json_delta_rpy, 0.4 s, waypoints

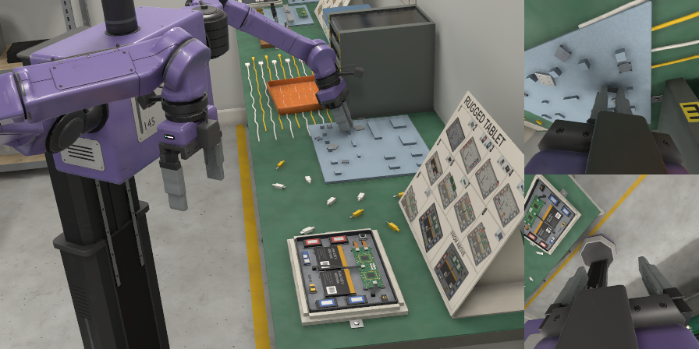R 370 -248 333, 0 0 -100, 0 -100 0, 94. L 211 662 26, 34 3 -94, -10 100 0, 17. Base. Camera 1003 -1065 882, -47 75 -46, 87 49 -8

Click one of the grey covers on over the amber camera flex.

{"right": {"position": {"x": -0.3, "y": -0.3, "z": 0.0}}, "left": {"position": {"x": 14.8, "y": -26.1, "z": 40.0}, "rotation": {"roll": -0.1, "pitch": 0.4, "yaw": -0.4}, "grip": 0.16}, "base": {"forward": 0.0, "left": 0.1, "turn_left": 0.0}}
